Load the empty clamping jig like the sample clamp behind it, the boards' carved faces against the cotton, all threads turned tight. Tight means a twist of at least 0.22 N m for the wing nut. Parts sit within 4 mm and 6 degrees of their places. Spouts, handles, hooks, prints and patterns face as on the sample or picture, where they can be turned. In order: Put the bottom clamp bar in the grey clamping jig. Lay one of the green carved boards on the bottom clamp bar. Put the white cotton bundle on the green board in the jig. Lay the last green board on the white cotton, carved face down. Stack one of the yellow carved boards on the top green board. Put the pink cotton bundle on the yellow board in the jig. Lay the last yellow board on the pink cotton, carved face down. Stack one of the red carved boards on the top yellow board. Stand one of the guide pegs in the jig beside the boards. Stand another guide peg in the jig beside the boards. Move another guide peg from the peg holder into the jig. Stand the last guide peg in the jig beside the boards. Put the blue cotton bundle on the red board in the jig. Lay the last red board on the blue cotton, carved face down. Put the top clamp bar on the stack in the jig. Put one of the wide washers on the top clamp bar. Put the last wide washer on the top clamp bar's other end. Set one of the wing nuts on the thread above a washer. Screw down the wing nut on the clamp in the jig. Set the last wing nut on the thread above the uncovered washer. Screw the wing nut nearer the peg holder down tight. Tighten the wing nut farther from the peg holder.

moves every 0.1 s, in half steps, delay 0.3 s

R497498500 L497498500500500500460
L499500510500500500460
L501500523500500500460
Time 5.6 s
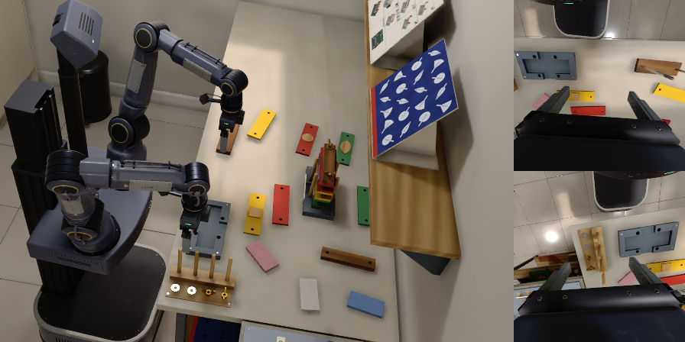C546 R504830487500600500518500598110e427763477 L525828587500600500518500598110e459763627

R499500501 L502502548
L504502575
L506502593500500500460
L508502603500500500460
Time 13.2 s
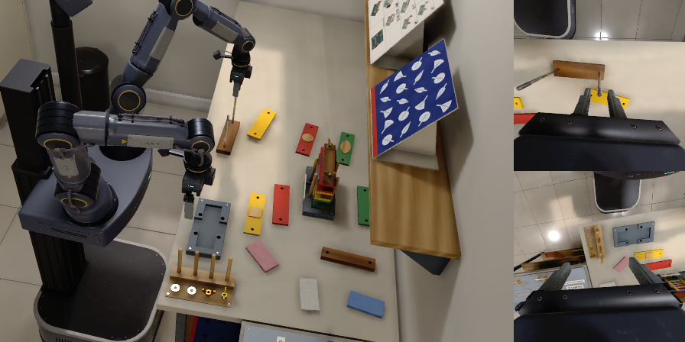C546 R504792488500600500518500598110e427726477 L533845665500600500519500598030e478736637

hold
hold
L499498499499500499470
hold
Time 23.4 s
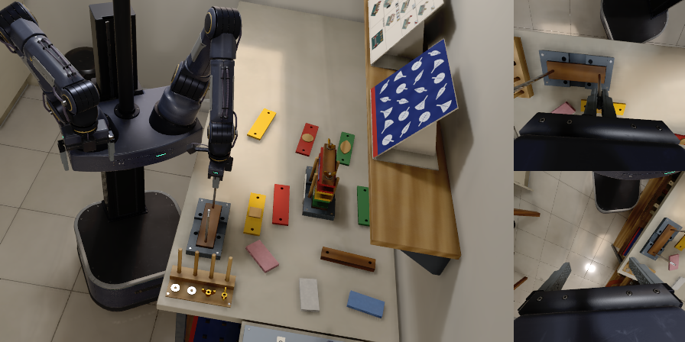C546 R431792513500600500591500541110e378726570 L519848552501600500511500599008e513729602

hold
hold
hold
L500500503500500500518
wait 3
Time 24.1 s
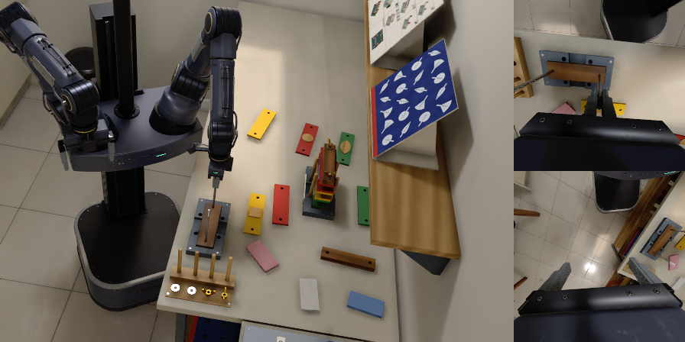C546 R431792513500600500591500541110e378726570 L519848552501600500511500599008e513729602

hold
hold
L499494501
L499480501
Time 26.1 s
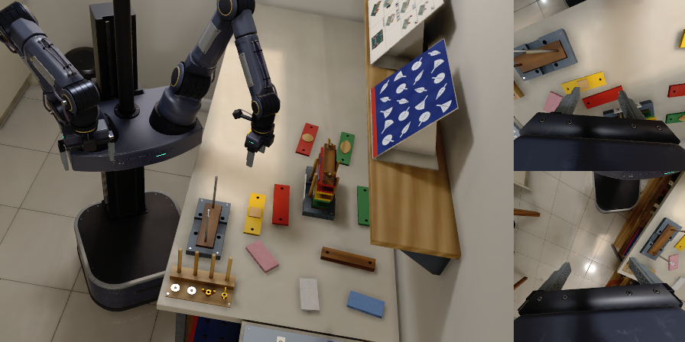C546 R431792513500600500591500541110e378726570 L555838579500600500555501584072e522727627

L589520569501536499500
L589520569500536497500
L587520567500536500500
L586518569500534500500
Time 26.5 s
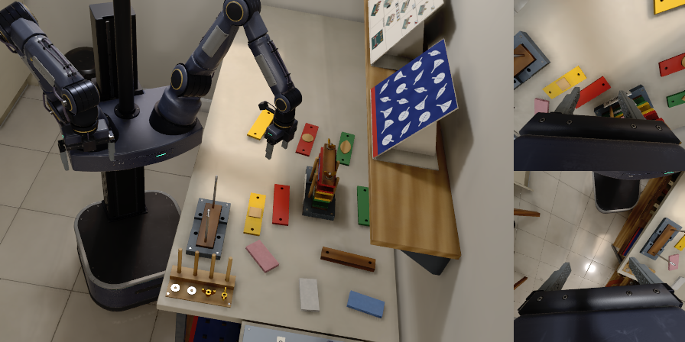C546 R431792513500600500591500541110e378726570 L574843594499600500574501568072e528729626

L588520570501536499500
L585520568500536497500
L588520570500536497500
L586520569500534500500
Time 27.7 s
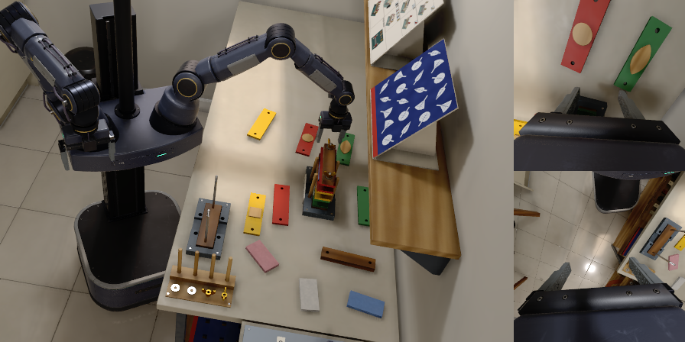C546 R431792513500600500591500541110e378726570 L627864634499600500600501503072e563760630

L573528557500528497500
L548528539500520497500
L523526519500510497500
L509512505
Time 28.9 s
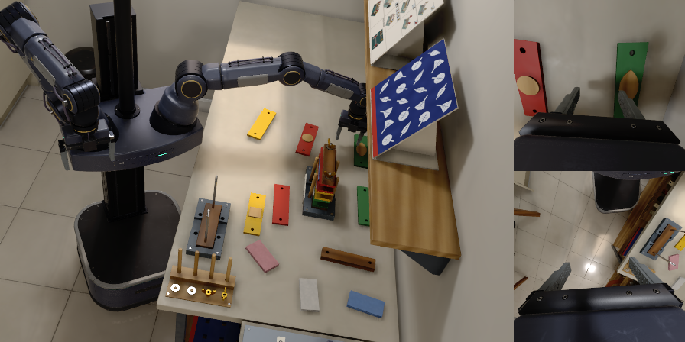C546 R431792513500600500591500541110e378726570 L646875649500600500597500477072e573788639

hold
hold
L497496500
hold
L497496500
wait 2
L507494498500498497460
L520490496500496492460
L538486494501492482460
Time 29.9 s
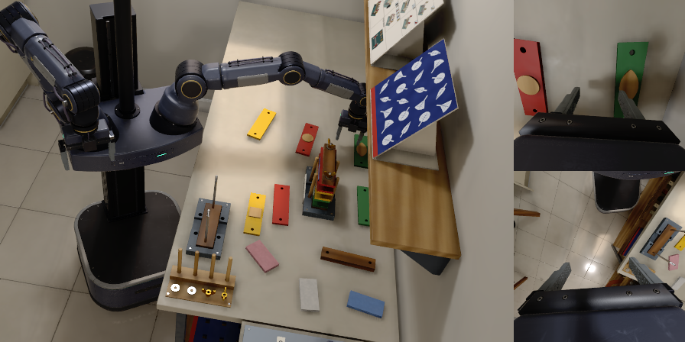C546 R431792513500600500591500541110e378726570 L646875649500600500597500477072e573788639

L552482491500488473500
L559480489502488472460
L553484492500490476460
L537500496502492483463
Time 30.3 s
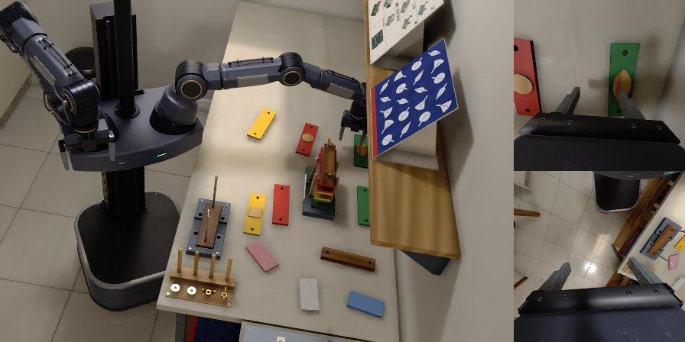C546 R431792513500600500591500541110e378726570 L652873648508600500598492481058e574788638

L515512498501496490500
L504510498
L500502500
hold
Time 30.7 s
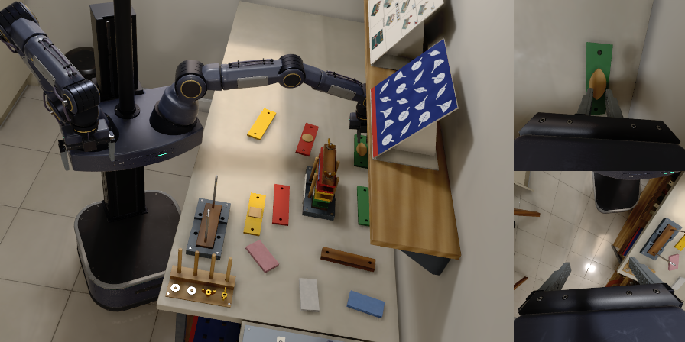C546 R431792513500600500591500541110e378726570 L662872646523597503597478487008e574790637

hold
hold
hold
hold
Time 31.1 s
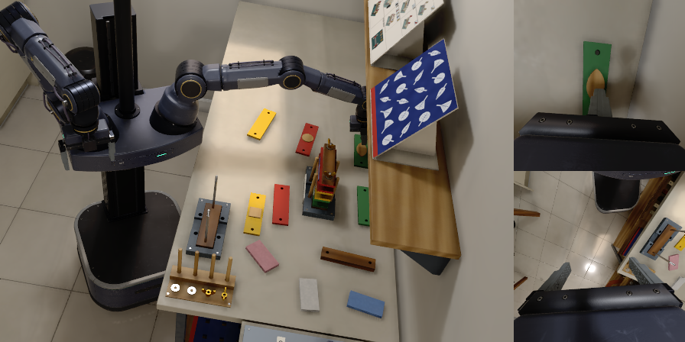C546 R431792513500600500591500541110e378726570 L662873646524597502596477487000e574791637

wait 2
L499510501
L497524503
L496532502
L496530502
L496524502499500501500
L489518500499500504500
L473506500499500510500
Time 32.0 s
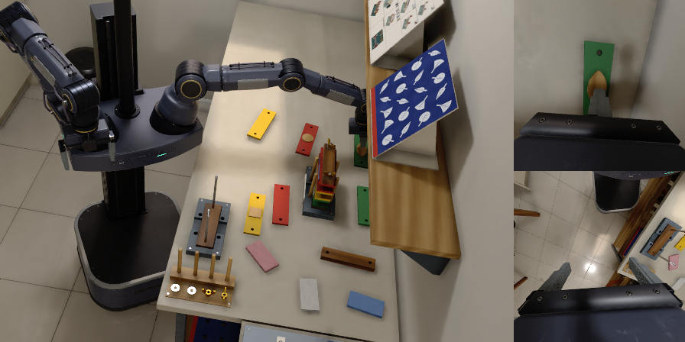C546 R431792513500600500591500541110e378726570 L662878646524597502596477487000e575795637

L453506498499500518500
L438508497498500526500
L433506495498500528500
L443506497498500526500
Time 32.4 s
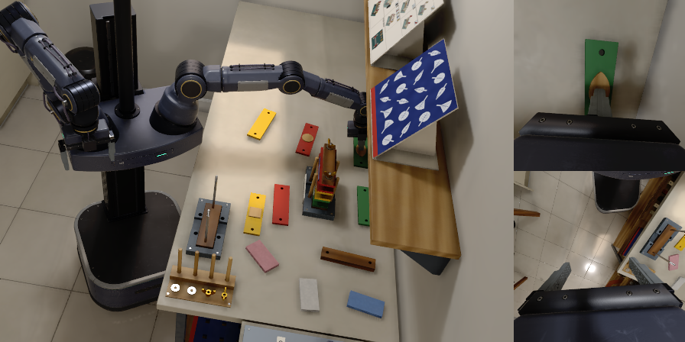C546 R431792513500600500591500541110e378726570 L659881646519598501597481487000e575795637

L459506497498500517500
L479504499500500508500
L489504500
hold
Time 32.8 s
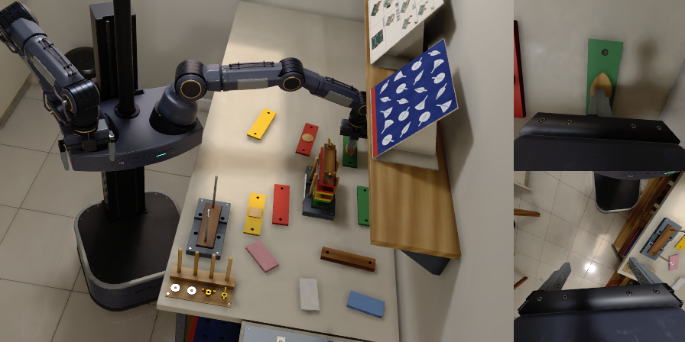C546 R431792513500600500591500541110e378726570 L648881645502600500599498487000e574793637

L494504500499500501500
hold
hold
L494488500
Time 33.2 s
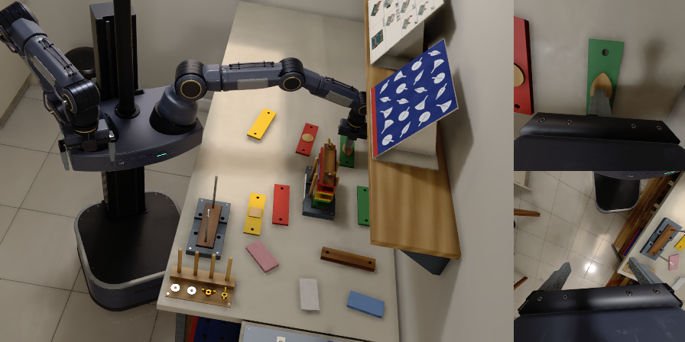C546 R431792513500600500591500541110e378726570 L647881645500600500599500487000e574793637

L496470502500500500540
L500450506500500500540
L500450508500500500540
L502472510500498500540
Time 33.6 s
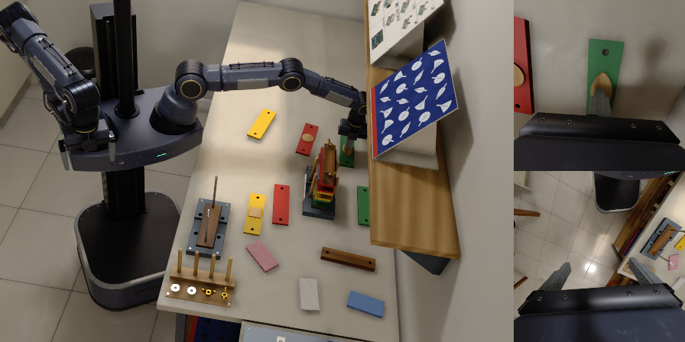C546 R431792513500600500591500541110e378726570 L646880645500600500599500487000e574791637

L500500506500500500540
L500510503500500500540
L499504501500500500527
hold
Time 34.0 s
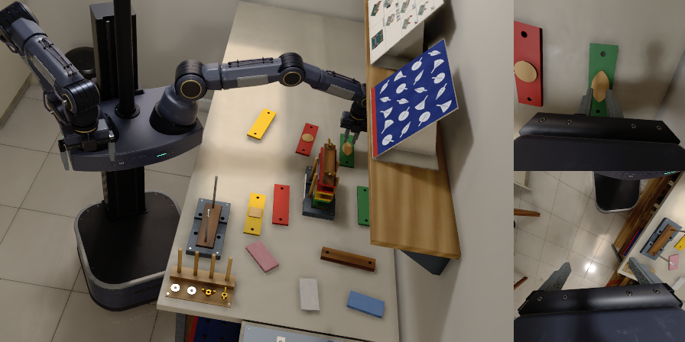C546 R431792513500600500591500541110e378726570 L647873646499600500599501488038e574789638

hold
hold
hold
hold
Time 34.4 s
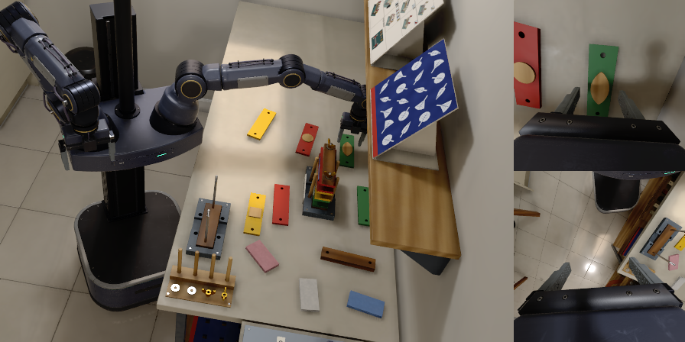C546 R431792513500600500591500541110e378726570 L647875646499600500599501488072e574790638

L499508501
L499520501
L499532501
L499536501500500497500
L499534501
L499524501
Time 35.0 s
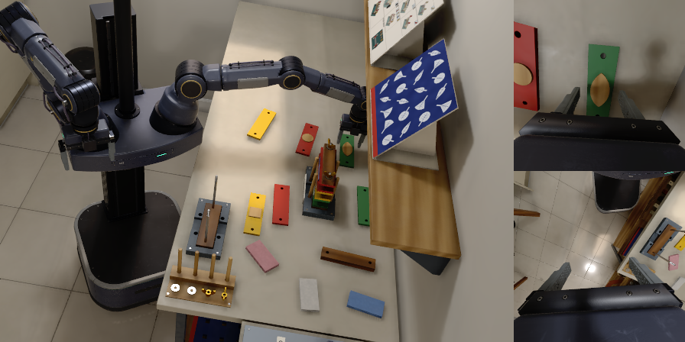C546 R431792513500600500591500541110e378726570 L647878647499600500599501488072e574793638

L499514501
L497504500
hold
L497496500500500500468
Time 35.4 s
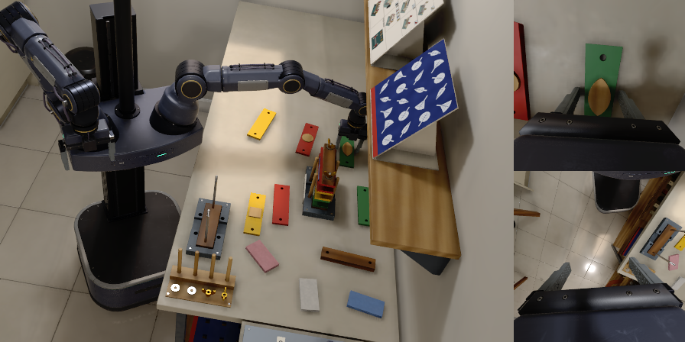C546 R431792513500600500591500541110e378726570 L648885647500600500599500488072e575797638

hold
hold
hold
hold
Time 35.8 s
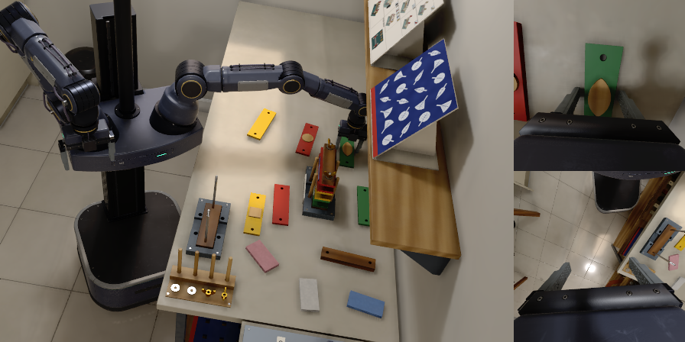C546 R431792513500600500591500541110e378726570 L648885647500600500599500488064e575797638

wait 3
L496482499
L489464498
L466444493
L440436485e472380483
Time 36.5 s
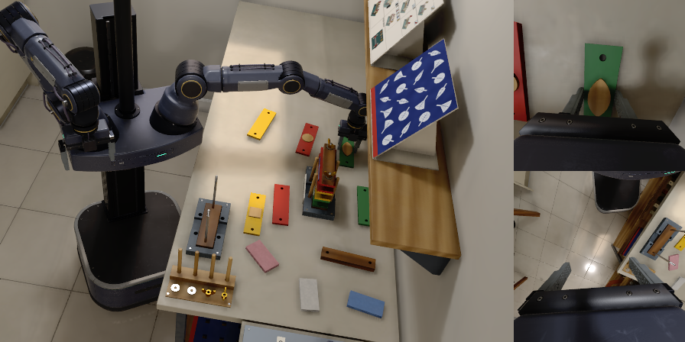C546 R431792513500600500591500541110e378726570 L647884647500600500599500488055e575796638

L423428480
L414428478
L417422478
L423412477
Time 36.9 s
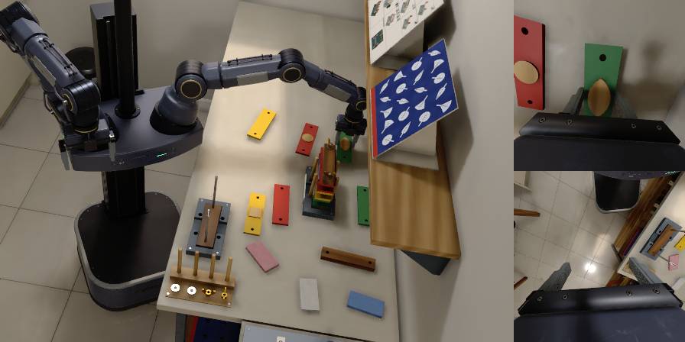C546 R431792513500600500591500541110e378726570 L639873644501600500599499488055e569773635

L440402482
L453394486
L463392487
L463388487
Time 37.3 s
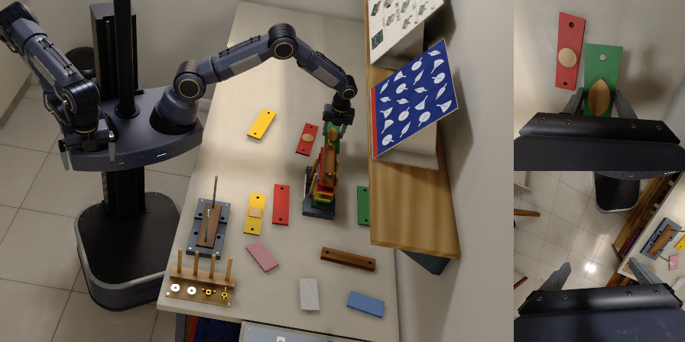C546 R431792513500600500591500541110e378726570 L624857640501600500599499488055e557752634

L461390486
L460390487
L457406485
L454424482
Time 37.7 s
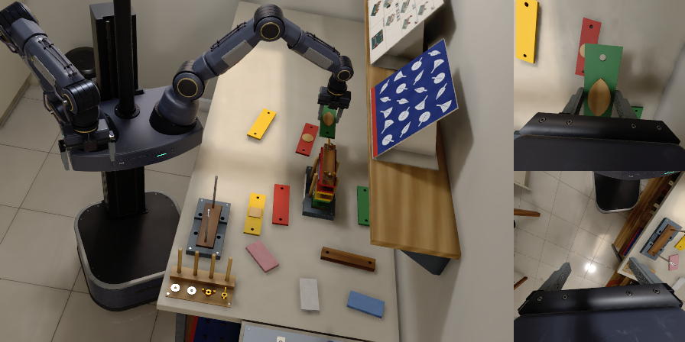C546 R431792513500600500591500541110e378726570 L616835637501600500599499488055e544739635

L447472478
L444524475
L434558469
L428564463500498500500
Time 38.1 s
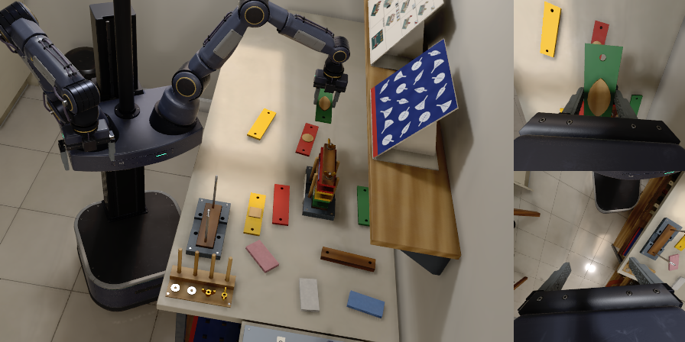C546 R431792513500600500591500541110e378726570 L607817633501600500599499488055e532731637

L416544455
L404520444
L404500439
L403498434
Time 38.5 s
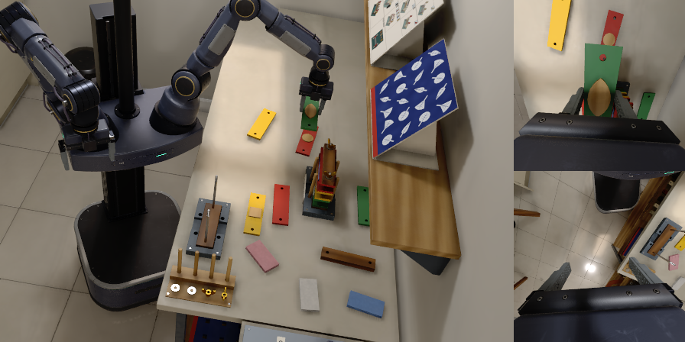C546 R431792513500600500591500541110e378726570 L594828626500600501599500489055e526729639

L405498431499500501500
L408498429
L412498427
L415498424
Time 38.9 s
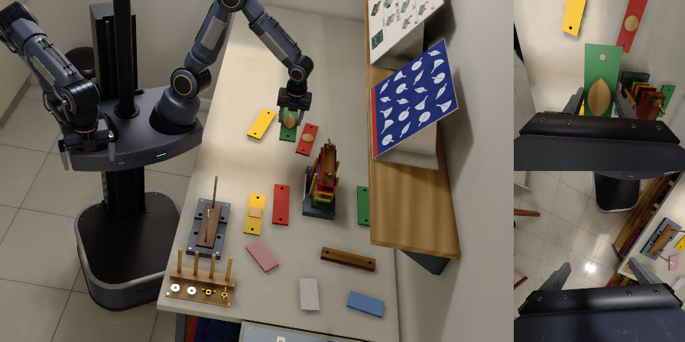C546 R431792513500600500591500541110e378726570 L574830613501600501599499489055e517725644

L419500420
L422500417
L423500412
L427498411
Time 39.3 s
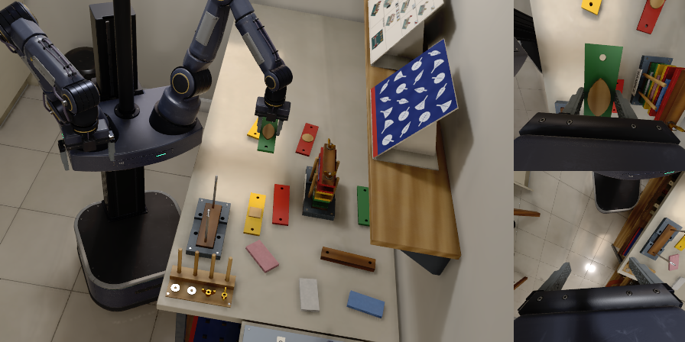C546 R431792513500600500591500541110e378726570 L556829597501600500599499488055e515725645

L431498409
L433498405
L437498406
L440498403
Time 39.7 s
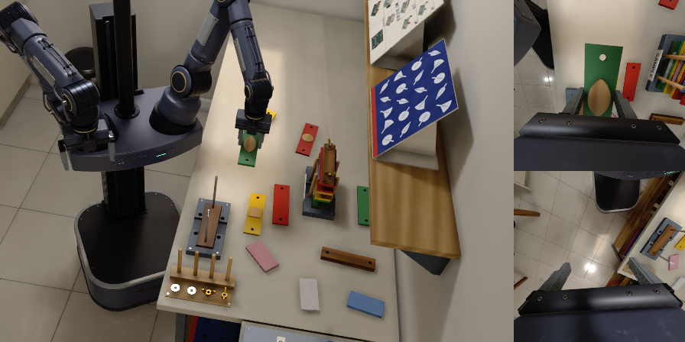C546 R431792513500600500591500541110e378726570 L541830579500600501599500488055e521726638

L444498402
L447498399
L451500403
L456500410
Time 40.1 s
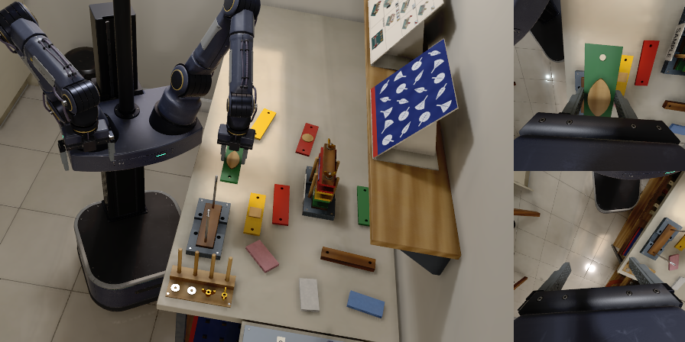C546 R431792513500600500591500541110e378726570 L528830559500600501599500488055e528729622

L468508432
L482516461
L494520486
L497518497
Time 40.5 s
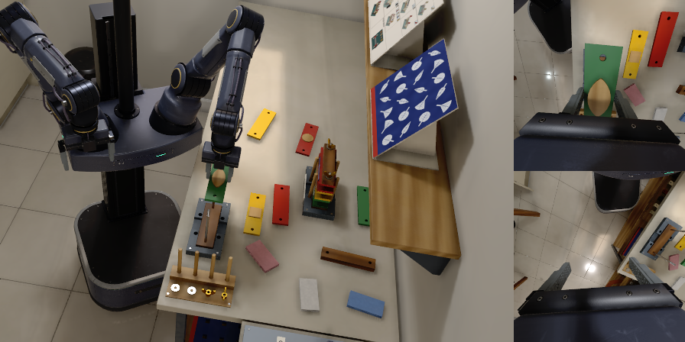C546 R431792513500600500591500541110e378726570 L519830539500600501599500489055e529734605

L500512503
hold
L500500503
hold
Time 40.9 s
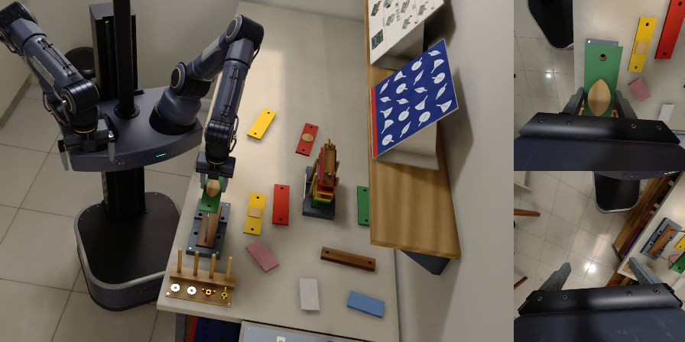C546 R431792513500600500591500541110e378726570 L517834535500600500599500489055e530736602

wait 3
L500500503
hold
hold
L500498503
hold
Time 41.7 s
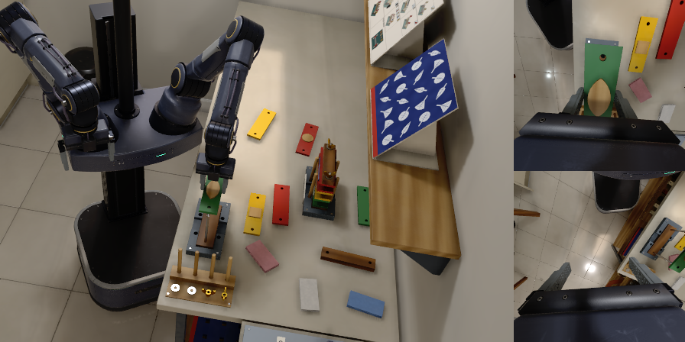C546 R431792513500600500591500541110e378726570 L517835535500600500599500489055e530736602

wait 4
L499500501
L500504503
L500508503
L500510503
L499512501
L500508503
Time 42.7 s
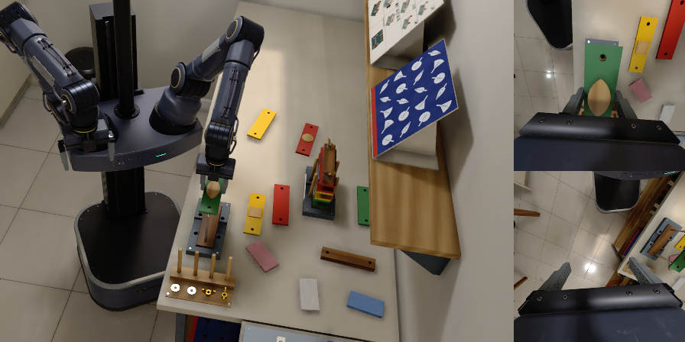C546 R431792513500600500591500541110e378726570 L517836536500600500599500488055e530736601

hold
hold
L499498501
hold
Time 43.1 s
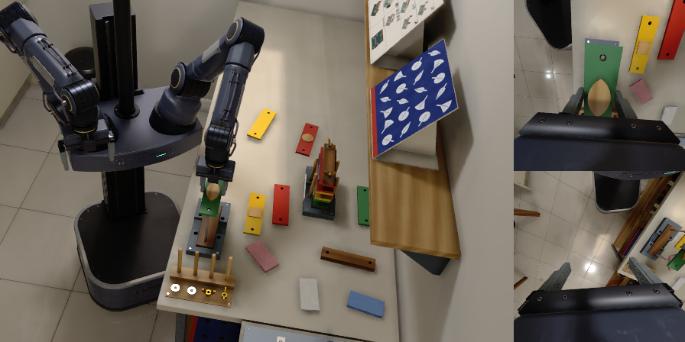C546 R431792513500600500591500541110e378726570 L518838536500600500599500488055e530736601

L499508501
L499524501500500497500
L500546503500498494500
L500564503498500493500
L499576501498500493500
L500580500500500492500
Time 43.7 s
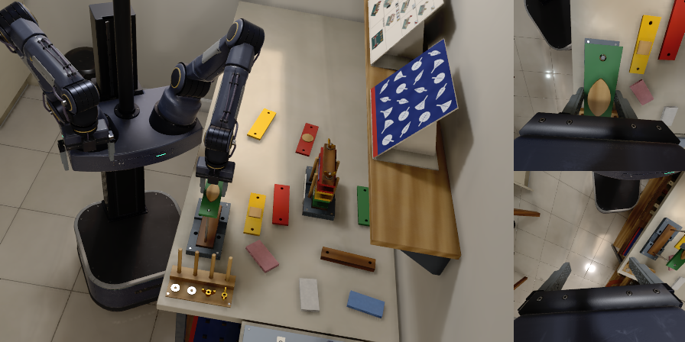C546 R431792513500600500591500541110e378726570 L517841536501600500599499489055e530738598

L500580500500500492500
L499580501498500493500e495536446
L500576503497500494500
L500570503
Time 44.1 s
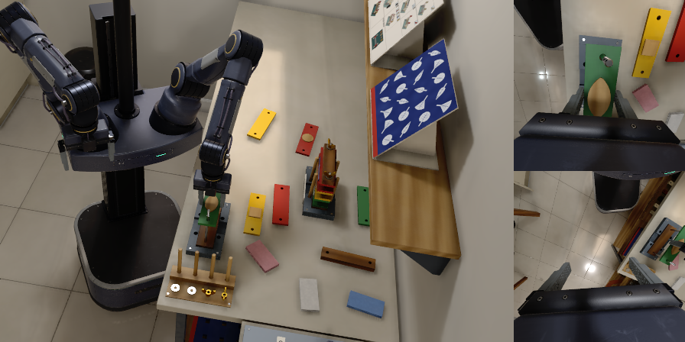C546 R431792513500600500591500541110e378726570 L518857536507600500599493489055e529743587

L499554501
L499532501
L500516503
hold
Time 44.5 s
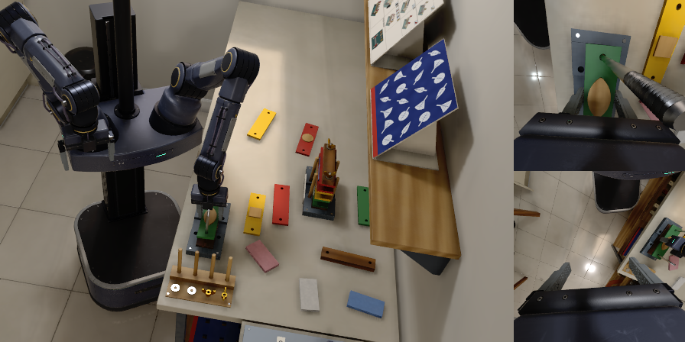C546 R431792513500600500591500541110e378726570 L518873536510600499599490489055e528750578

hold
hold
L500498500500500500512
hold
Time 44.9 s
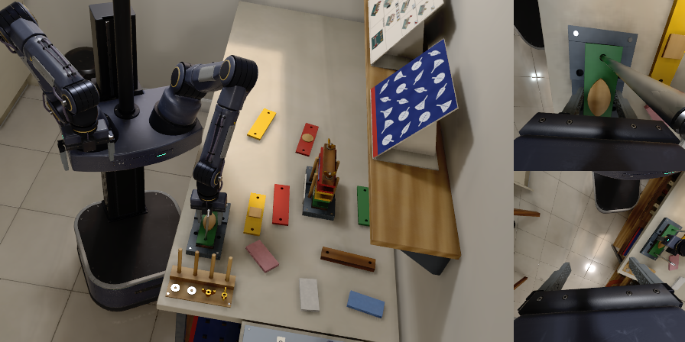C546 R431792513500600500591500541110e378726570 L517876536510600499599490489055e527752576

hold
hold
hold
hold
L500496503
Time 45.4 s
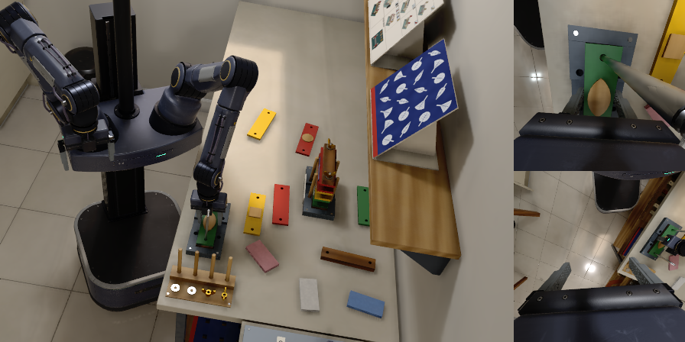C546 R431792513500600500591500541110e378726570 L517876536510600499599490489066e528752576

L500484503
L500466503
L501444501
L507428504500500500506
L529424513500496500500
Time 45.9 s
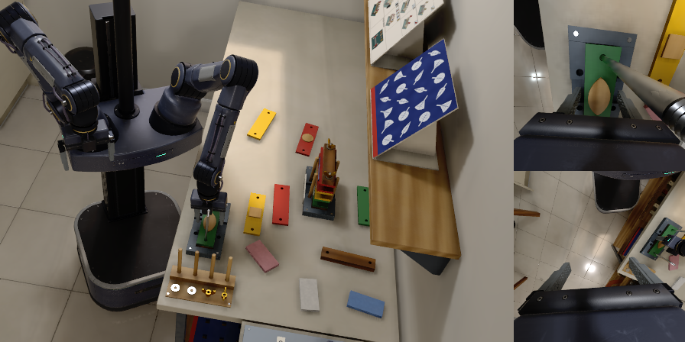C546 R431792513500600500591500541110e378726570 L518874536510600499599490489067e528750579

L553428522499492501500
L572436528500490503500
L583440534500490503500
L593448537500488503500
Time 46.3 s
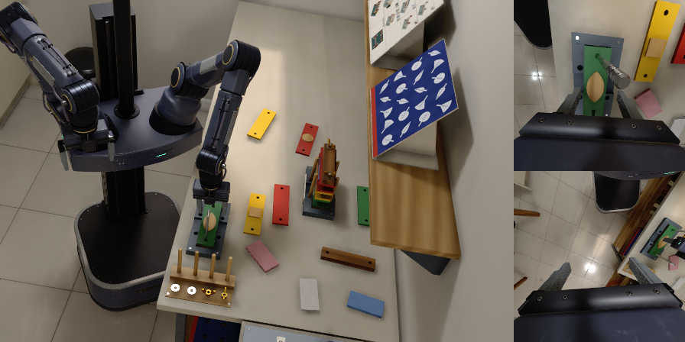C546 R431792513500600500591500541110e378726570 L521860537510600499599490491073e530742591

L598456539500488503500
L598464539500488503500
L601464539500486503500
L598466539500486503500
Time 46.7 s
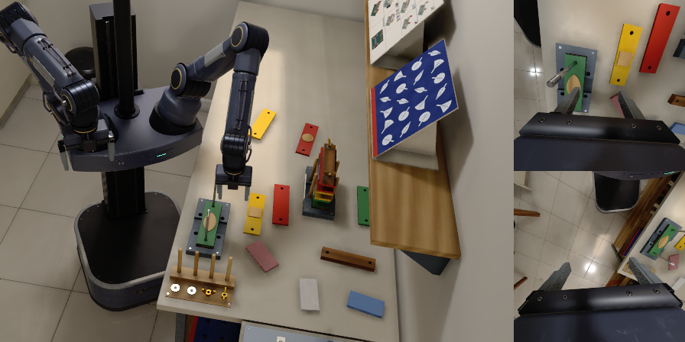C546 R431792513500600500591500541110e378726570 L539848544507600499600493499073e535738605

L598464539500488503500
L601464539500488503500
L601464539500486503500
L598466539499486501500
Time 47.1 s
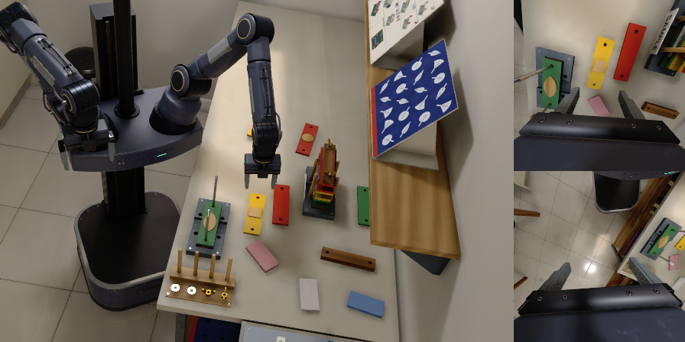C546 R431792513500600500591500541110e378726570 L560841551505600500600495508073e538737614

L598464539499488501500e523514516
L598466539500488503500e529520510
L601468539500486503500
L590476535499488501500
